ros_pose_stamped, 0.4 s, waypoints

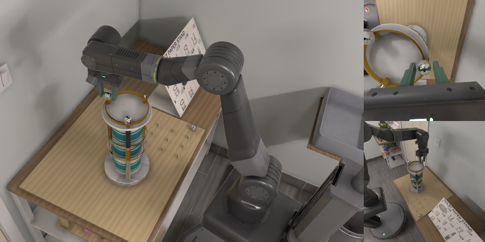R 626 63 1152, 1 0 -100, 96 28 1, 37. Base. Camera 39 702 2066, 27 -58 -76, -83 -54 11
pose: {position: {x: 0.6255, y: 0.0633, z: 1.1519}, orientation: {x: 0.601, y: 0.799, z: 0.002, w: 0.002}}
gripper: {position: 0.0373}
base: {forward: 0.0000, left: 0.0000, turn_left: 0.000}

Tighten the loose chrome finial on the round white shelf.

pose: {position: {x: 0.6255, y: 0.0630, z: 1.1526}, orientation: {x: 0.167, y: 0.986, z: 0.002, w: 0.002}}
base: {forward: 0.0003, left: -0.0003, turn_left: 0.000}
